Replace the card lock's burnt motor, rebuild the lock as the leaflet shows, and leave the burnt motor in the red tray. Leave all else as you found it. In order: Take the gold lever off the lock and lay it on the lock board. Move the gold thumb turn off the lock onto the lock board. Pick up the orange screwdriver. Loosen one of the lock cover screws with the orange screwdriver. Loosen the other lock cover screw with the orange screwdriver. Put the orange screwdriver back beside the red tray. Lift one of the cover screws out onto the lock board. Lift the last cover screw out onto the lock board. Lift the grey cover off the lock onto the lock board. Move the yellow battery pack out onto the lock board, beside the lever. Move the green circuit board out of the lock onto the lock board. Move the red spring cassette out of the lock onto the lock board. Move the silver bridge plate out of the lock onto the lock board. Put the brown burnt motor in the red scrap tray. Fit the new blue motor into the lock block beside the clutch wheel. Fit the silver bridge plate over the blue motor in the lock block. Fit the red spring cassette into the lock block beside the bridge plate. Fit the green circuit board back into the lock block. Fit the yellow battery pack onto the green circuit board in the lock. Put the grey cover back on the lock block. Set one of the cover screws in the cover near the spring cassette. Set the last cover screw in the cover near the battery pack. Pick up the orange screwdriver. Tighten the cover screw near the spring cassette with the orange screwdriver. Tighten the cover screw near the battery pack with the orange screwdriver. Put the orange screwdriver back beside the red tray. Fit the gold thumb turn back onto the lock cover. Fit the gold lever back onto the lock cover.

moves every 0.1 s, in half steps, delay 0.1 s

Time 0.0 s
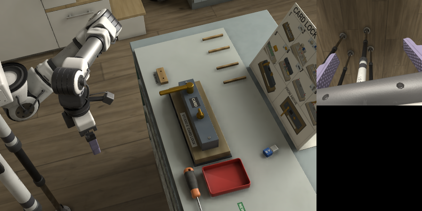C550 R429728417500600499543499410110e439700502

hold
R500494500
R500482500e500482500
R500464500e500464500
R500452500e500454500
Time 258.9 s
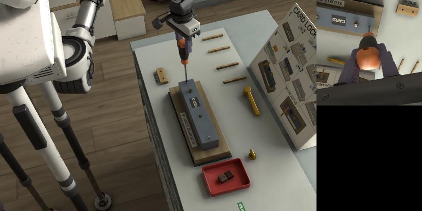C550 R502724496501600501459500591031e432687550

R500504500498622499500e497508503
R500504500498622499500e496500501
R502504501498622501500e499506502
R502504501498622501500e501508502
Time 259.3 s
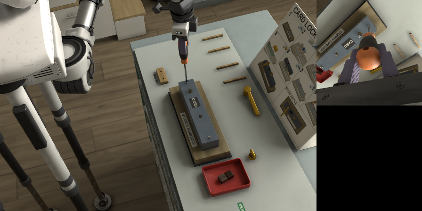C550 R502724497501600500544500590031e432688550

R502504501498622499500e498500499
R501504498498622499500e501508502
R502504499498622499500e502504501
R502504499498622501500e500498500
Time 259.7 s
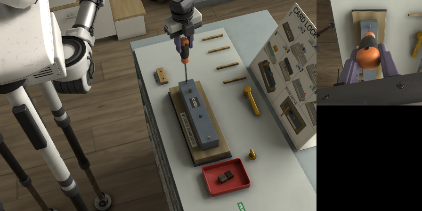C550 R502724497500600500597500523031e432688550

R502504499498622501500e502502501
R501504498498622499500e500502500
R501504498498622501500e502502501
R501504498498620501500e502502501
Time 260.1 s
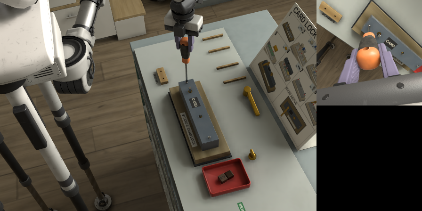C550 R502724497500600500580500440031e432687550

R501504498498622501500e502502501
R501504498498622501500e502504501
R501504498498614501500e499494498
R501504498498574501500
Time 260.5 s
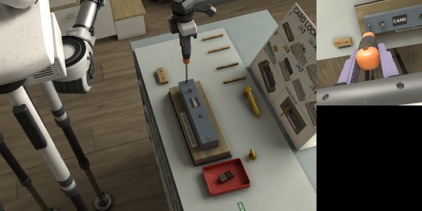C550 R502724496499600500507500400031e433687549

R500500500500466500500e501506502
hold
hold
hold
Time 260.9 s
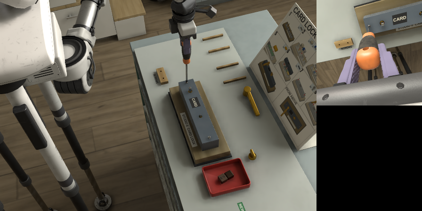C550 R502724496499600500522500402031e433687550

hold
R500494500500492500500
R500488500498486499500
R500478500
R499468496500490500500
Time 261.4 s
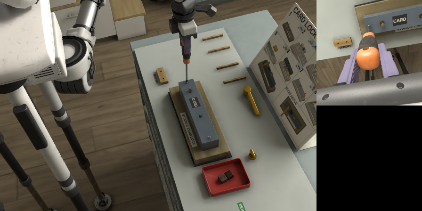C550 R503724497499600500527500404031e432687550

R503460480500468500500
R506476464502440501500
R511488453502416501500e517454476
R513492446501402498500e527466477
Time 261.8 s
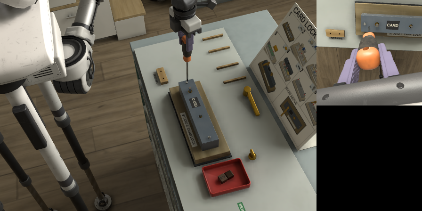C550 R503718491499600500555501417031e434680547

R514496442501394498500e543488481
R512500441501392498500e552504484
R514502442501392498500e553504482
R514502442501392498500e552502479
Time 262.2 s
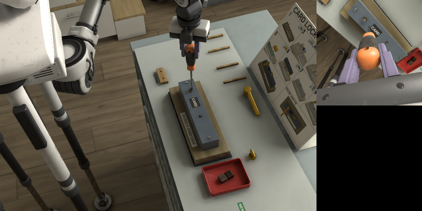C550 R507717477500600500599500489031e445676541

R512504441500392500500e554506478
R512504441501394498500e553504475
R514504442501394498500e555506474
R512502441501392498500e550500470
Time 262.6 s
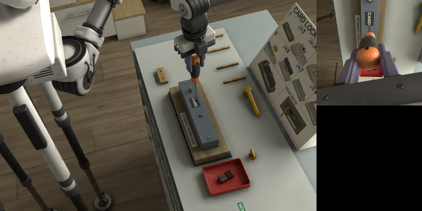C550 R509718465500600500578500562031e456677536

R512502441501392498500e547496467
R512502441501392498500e547498465
R514504442501392498500e547502465
R514504444501392498500e550510464
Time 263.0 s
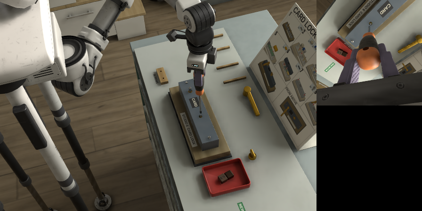C550 R512719452500600500510500599031e467676529

R512504443501392498500e542500460
R510504443501394498500e540498459
R512502443501396496500e540504459
R511502447501404496500e536502460
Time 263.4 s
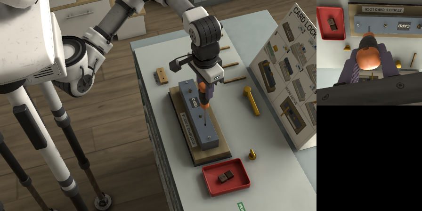C550 R515720440500600501437499578031e476677520

R510502457499422498500e526498468
R507500469498442499500e523508477
R502500484500468500500e516512488
Re507508496
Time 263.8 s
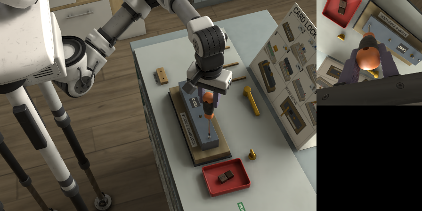C550 R516720433500600501410500544031e481678514

hold
hold
hold
R499504504
R496506505
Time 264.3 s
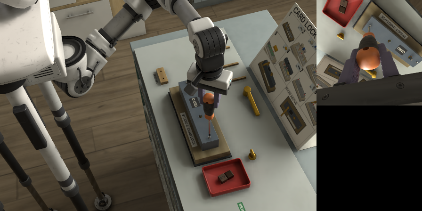C550 R516720433500600501410500543031e481679515

R496508505
R499510502
R500510500
R500510500
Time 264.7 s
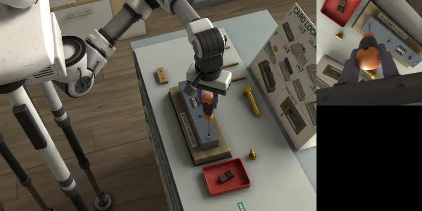C550 R516722434500600501410500543031e481679515

R500510500
R500510500
R500500500500500500500
hold
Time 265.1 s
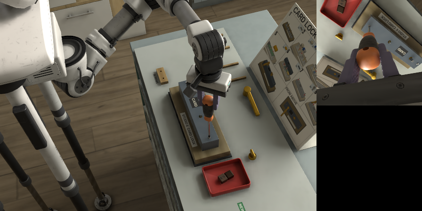C550 R516723434501600501410501543031e481680516

hold
hold
hold
hold
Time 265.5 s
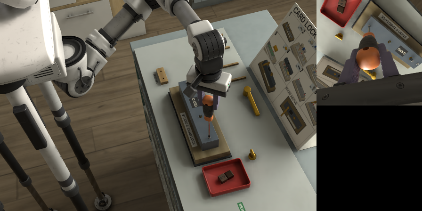C550 R516723434501600501410500543031e481680516

R500502500
R500504500500508500500
R498504499500550500500
R498504499499594502500
R500504500499616502500
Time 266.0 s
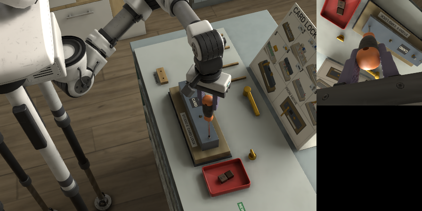C550 R516723434502600501423501564031e482683516

R500504500499620502500e510526503
R500504500499620502500
R500504500499620502500e498506506
R500504500499622502500
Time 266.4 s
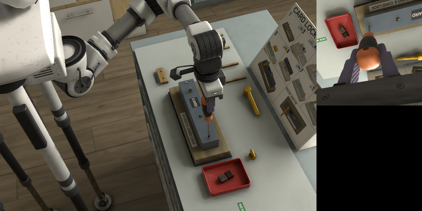C550 R515723434502600501499499600031e484687516

R500504500499622502500e498504506
R500504500499620502500e499504504
R502504501499618504500e496500505
R502502501499620504500e501508502
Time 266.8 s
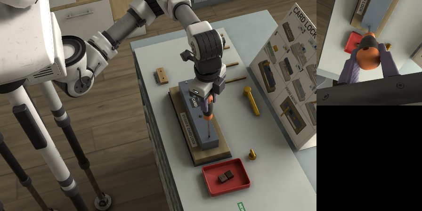C550 R516723434502600500577499564031e484687516

R500504500499620502500e499502504
R500504500499620502500e498498501
R501504498499620502500e499502502
R501504498499620504500e502504499
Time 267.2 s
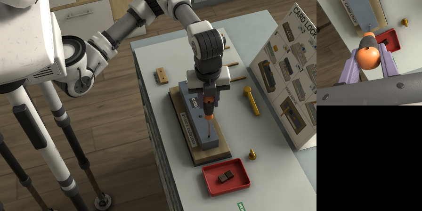C550 R516723435501600500598499481031e484687517

R501502498499620504500e502504499
R501504498499620504500e500498500
R501504498499620502500e502504501
R499504498499618502500e500500500
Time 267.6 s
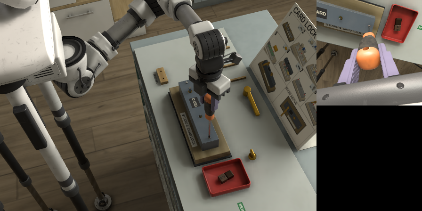C550 R516723434500600500557500418031e484687516

R501502498499618502500e505508497
R501502498499620504500e502502499
R501504498499612502500e502504499
R498502499499572502500
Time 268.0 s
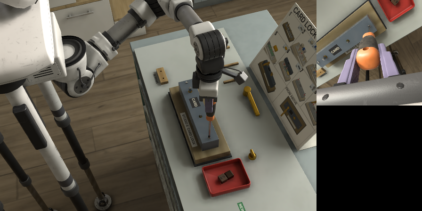C550 R516723434499600501464500407031e485687516

hold
hold
hold
R498494499
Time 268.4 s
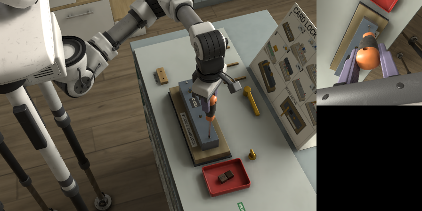C550 R516723434500600501445500416031e485688516

R498488499500492500500
R500488500500452500500
R500494500498408499500
R501498502498384499500e474452505
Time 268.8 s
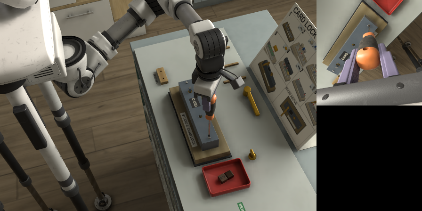C550 R516722434499600500476500403031e483684516

R499500502500380500500e476458504
R499498502500380500500e487480501
R500498500501382498500e497500503
R500500500501382498500e495494503
